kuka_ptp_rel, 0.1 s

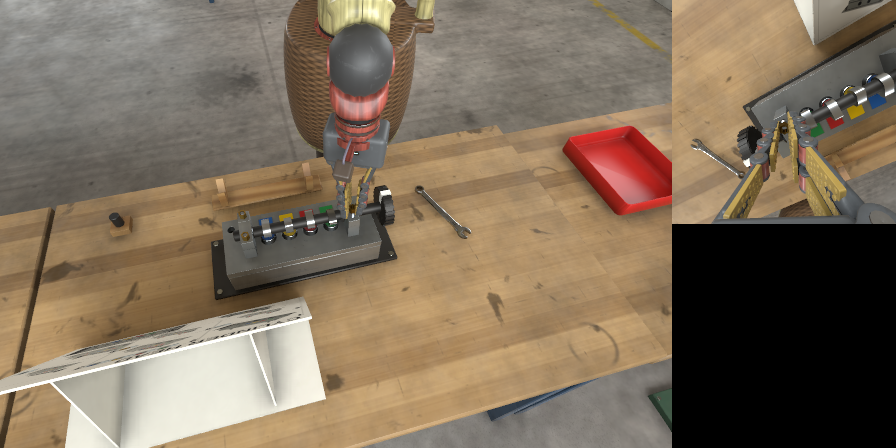R joints -8 16 32 90 0 41 -168, 596 75 162, 1 0 -100, -8 -100 0, 11. Torso joints 255. Base. Camera 1027 107 705, -57 -8 -82, -14 99 -1

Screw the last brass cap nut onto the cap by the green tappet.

PTP_REL {A1 -0.01, A2 0.02, A3 0.07, A4 0.04, A5 0.00, A6 -0.13, A7 0.02}
GRIP(0.0)
